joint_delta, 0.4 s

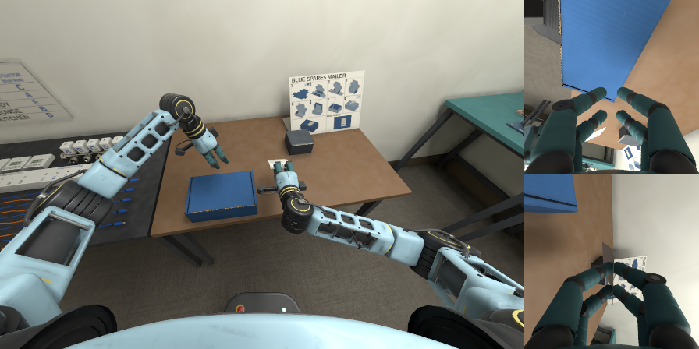R joints 35 35 -73 119 -25 -73 79, 523 -65 1008, 94 8 -32, 32 3 95, 0, tips 19 -3 130, 19 8 130, -19 7 130, -19 -4 130. L joints 59 34 -50 82 -106 93 65, 551 150 1015, 4 -31 -95, 89 44 -11, 13, tips 19 15 131, 19 -14 131, -19 -14 131, -19 15 131. Torso joints 780. Base. Head 0 52. Camera 130 0 1473, 62 0 -79, 0 -100 0

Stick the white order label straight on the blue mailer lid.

R495301440425441390468500t500513493i500479489m500479488r500521487 L551457447455460544432501t500500500i500499500m500501500r500500500 B500500500
